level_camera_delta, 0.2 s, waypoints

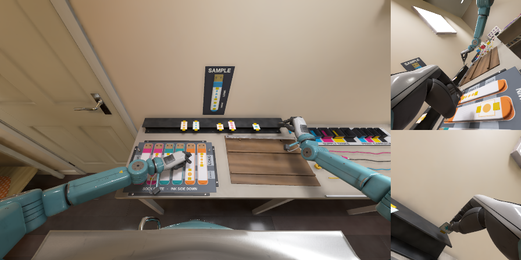R 492 520 488, 0 64 77, 13 -76 64, 0, tips 15 41 125, 17 51 125, 7 44 67. L -29 562 277, 51 81 29, -70 59 -41, 0, tips 21 -44 80, 18 -48 125, 6 -44 75. Base. Head 0 50. Camera 628, 0 77 64, 100 0 0

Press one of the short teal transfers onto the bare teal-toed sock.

R478484489500500500501t501509497i500496498m500500500 L500500500t500500500i500500500m500500500 B500500500 E500500
